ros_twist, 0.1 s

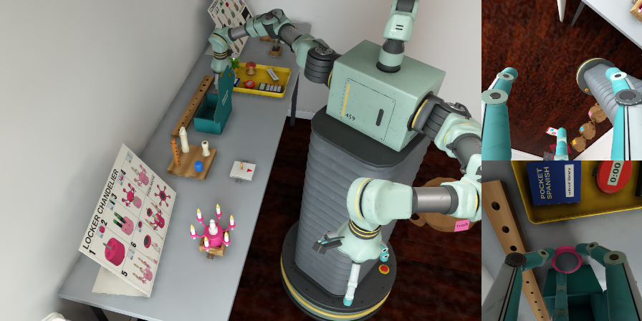R -21 -786 79, 0 -1 -100, 16 99 -1, 43, tips 0 -21 146, 29 17 146, -29 16 146. L 555 258 402, 0 0 -100, 0 -100 0, 142, tips 0 82 147, 71 -41 147, -71 -41 147. Base. Camera 1043 420 1236, -48 -50 -72, -70 71 -2

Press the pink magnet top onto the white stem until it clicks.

right_twist: {linear: {x: 0.202, y: 0.017, z: 0.104}, angular: {x: -0.01, y: 0.01, z: 0.22}}
right_gripper: {position: 0.028}
right_thumb: {thumb_x: 0.000, thumb_y: 0.000, thumb_z: 0.000}
right_index: {index_x: 0.000, index_y: 0.000, index_z: 0.000}
right_middle: {middle_x: 0.000, middle_y: 0.000, middle_z: 0.000}
left_twist: {linear: {x: 0.000, y: 0.000, z: 0.000}, angular: {x: 0.00, y: 0.00, z: 0.00}}
left_gripper: {position: 0.142}
left_thumb: {thumb_x: 0.000, thumb_y: 0.000, thumb_z: 0.000}
left_index: {index_x: 0.000, index_y: 0.000, index_z: 0.000}
left_middle: {middle_x: 0.000, middle_y: 0.000, middle_z: 0.000}
cmd_vel: {linear: {x: 0.000, y: 0.000}, angular: {z: 0.00}}
